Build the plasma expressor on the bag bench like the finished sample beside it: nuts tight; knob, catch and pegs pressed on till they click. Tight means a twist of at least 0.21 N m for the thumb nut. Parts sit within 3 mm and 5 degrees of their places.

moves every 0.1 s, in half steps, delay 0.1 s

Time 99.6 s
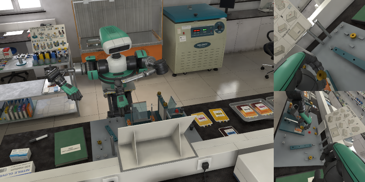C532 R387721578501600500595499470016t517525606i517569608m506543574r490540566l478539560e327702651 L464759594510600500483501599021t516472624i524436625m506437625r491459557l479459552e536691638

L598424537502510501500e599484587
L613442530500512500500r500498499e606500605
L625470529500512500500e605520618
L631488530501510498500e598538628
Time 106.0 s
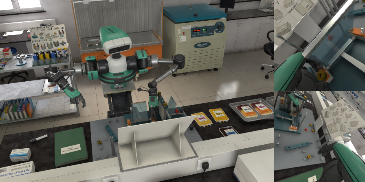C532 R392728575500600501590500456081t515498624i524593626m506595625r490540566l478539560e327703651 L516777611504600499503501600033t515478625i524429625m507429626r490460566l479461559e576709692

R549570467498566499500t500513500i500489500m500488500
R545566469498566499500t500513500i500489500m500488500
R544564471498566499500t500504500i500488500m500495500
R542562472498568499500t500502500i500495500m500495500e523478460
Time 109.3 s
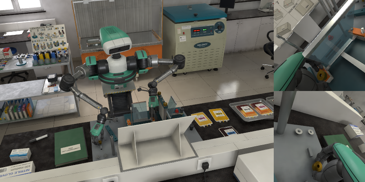C532 R422792554500600500446500416022t515527625i524564626m506564626r490540566l479539560e368704610 L516777611504600499503501600033t515478625i524429625m507429626r490460566l479461559e576709693

Rt501509498i499497499m500499499r500500498l500500498
Rt501511498i499496500m500499499r500500497
R500496500t501509498i499496499m500497499l501500497
R503482504500496500500i500494499r500500497
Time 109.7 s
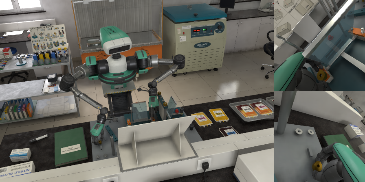C532 R422792554500600500446500416021t515528624i524565626m506565625r490540564l479539558e368704610 L516777611504600499503501600033t515478625i524429625m507429626r490460566l479461559e576709693

R511466510500492500500m500496498r500500497l501501497
R525448526500480500500r500500497e486468511
R541440546500466500500t501509498r500500497l500500498
R562436571500450500500t501510498r500500497l500500498
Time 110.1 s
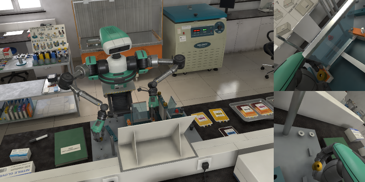C532 R425785557500600500454500411021t515528624i524564626m507564625r490540561l479540555e366701611 L516777611504600499503501600033t515478625i524429625m507429626r490460566l479461559e576709693

R578444588500438500500t501511497i498494498m499496499l500500498
R589450598500428500500t501512497m499495499r500501498l500501498e493468510
R591456599500424500500r499501498l500501498e500466509
R592460600502422501500t501511497i499493498
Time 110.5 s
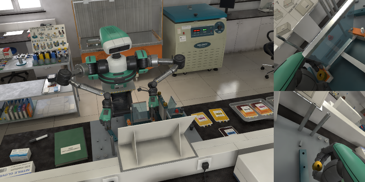C532 R441774574500600500496500400021t515528624i523564626m506564625r490541558l479541552e363695613 L516777611504600499503501600033t515478625i524429625m507429626r490460566l479461559e576709692

R593462598502422501500r499501499l500501499
R593470594503426499500e525480495
R593480586501432498500e535486489
R581500565501444498500r500502499e546492486
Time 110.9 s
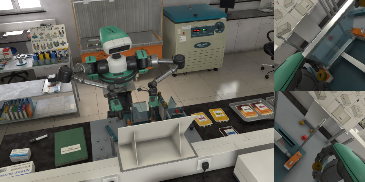C532 R459767593500600500546500411020t515528624i524564626m506564625r490542557l478542551e366690613 L516777611504600499503501600033t515478625i524429625m507429626r490460566l479461559e576709692

R566518541501458498500e541506483
R540532519501476498500
R517534507501490498500
R504522500
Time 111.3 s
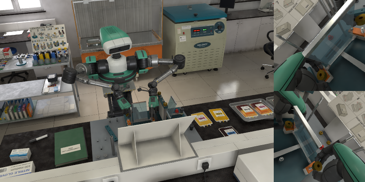C532 R470771601500600500567500426020t515528624i524564626m506564625r490543556l478542551e374690610 L516777611504600499503501600033t515478625i524429625m507429626r490460566l479461559e576709692

R500508500500500500500
hold
hold
hold
R498502499505500494500
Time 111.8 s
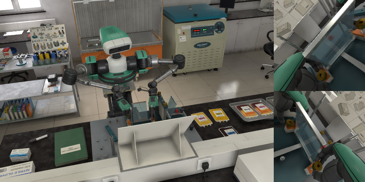C532 R471773601500600500567500426020t515528624i524564626m506564625r490543556l478542551e375692609 L516777611504600499503501600033t515478625i524429625m507429626r490460566l479461559e576709693

R496506498508500489500
R496508498
R498508499
R500508500
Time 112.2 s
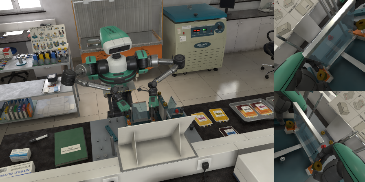C532 R470774601505600504567499426020t515528624i524564626m506564625r490543556l478542551e372694610 L516777611504600499503501600033t515478625i524429625m507429626r490460566l479461559e576709692

R502508501
hold
R500502500
hold
